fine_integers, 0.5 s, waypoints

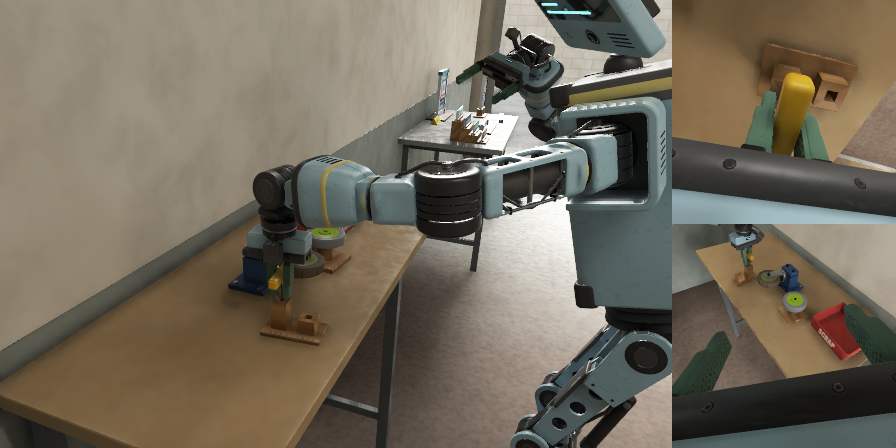R 384 -55 416, 37 83 -41, 92 -27 28, 110. L 487 579 88, 0 0 -100, -94 -35 0, 17. Base. Camera -107 1252 593, 53 -76 -38, -81 -58 3
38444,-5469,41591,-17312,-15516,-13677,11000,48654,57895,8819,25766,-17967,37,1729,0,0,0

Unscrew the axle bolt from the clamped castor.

38445,-5479,41576,-17313,-15513,-13674,11000,48659,57896,8970,25764,-17973,37,3230,13,14,0
